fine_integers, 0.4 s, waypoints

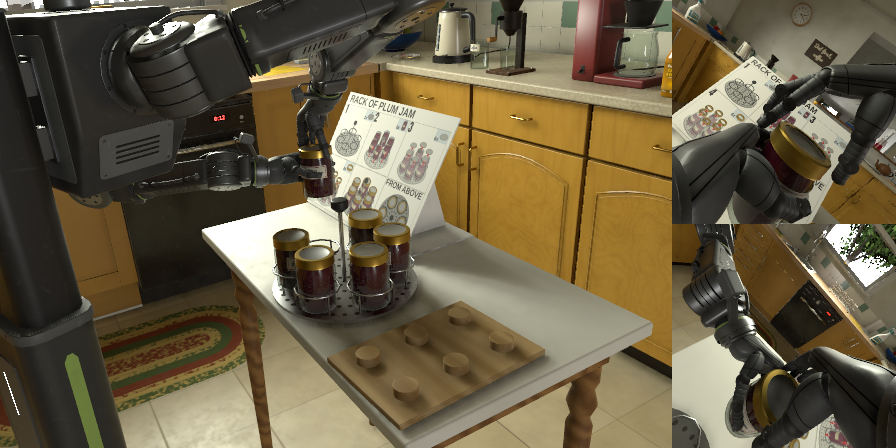R 464 -54 217, 3 -6 -100, 30 95 -5, 81, tips 13 -8 104, 18 86 105, 3 86 105, -10 86 102, -24 85 88. L 472 -68 175, 32 -93 -16, -95 -32 0, 54, tips 14 -3 104, 18 -69 105, 3 -70 105, -11 -73 102, -24 -76 91. Base. Camera -354 -848 532, 68 62 -39, 65 -75 -7
46409,-5435,21730,4752,30646,-852,8060,1272,-785,10393,1820,8646,10518,322,8639,10516,-1037,8639,10242,-2365,8464,8760,47217,-6829,17503,15876,-11319,13420,5371,1380,-348,10407,1785,-6935,10494,311,-7023,10538,-1122,-7272,10215,-2372,-7636,9123,0,0,0

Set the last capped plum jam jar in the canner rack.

46507,-5582,21918,-8768,29994,-457,8060,1283,-817,10400,1820,8642,10524,324,8679,10512,-1035,8599,10235,-2381,8566,8747,46866,-6892,17488,13412,-13370,11282,3906,1409,-4740,9413,1754,-4353,9987,328,-5603,10209,-1135,-6496,10122,-2316,-7553,9125,-2,9,1
